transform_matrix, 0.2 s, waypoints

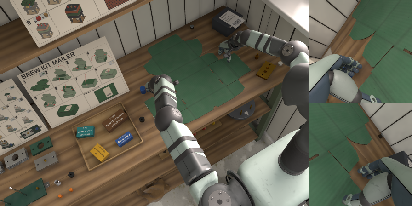R 684 -289 880, -12 1 -99, 99 0 -12, 56, tips 13 8 106, 17 76 108, 3 78 105, -10 81 102. L 683 111 879, -12 2 -99, -99 -1 12, 70, tips 13 2 105, 18 -81 105, 3 -80 105, -10 -81 102. Base. Camera -25 348 2030, 50 -15 -85, -48 -87 -13
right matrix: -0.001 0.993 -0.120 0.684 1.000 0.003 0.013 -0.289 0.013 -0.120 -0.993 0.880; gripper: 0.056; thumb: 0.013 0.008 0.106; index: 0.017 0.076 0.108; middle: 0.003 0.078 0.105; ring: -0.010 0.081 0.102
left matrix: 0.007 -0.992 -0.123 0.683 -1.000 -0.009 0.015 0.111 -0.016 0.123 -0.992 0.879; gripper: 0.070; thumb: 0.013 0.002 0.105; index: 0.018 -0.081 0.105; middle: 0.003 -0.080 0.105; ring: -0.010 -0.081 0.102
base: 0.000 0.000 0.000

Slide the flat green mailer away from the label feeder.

right matrix: 0.000 0.993 -0.116 0.683 1.000 0.002 0.013 -0.289 0.013 -0.116 -0.993 0.872; gripper: 0.069; thumb: 0.013 -0.002 0.105; index: 0.018 0.082 0.105; middle: 0.003 0.081 0.105
left matrix: 0.007 -0.993 -0.120 0.683 -1.000 -0.009 0.014 0.111 -0.015 0.120 -0.993 0.870
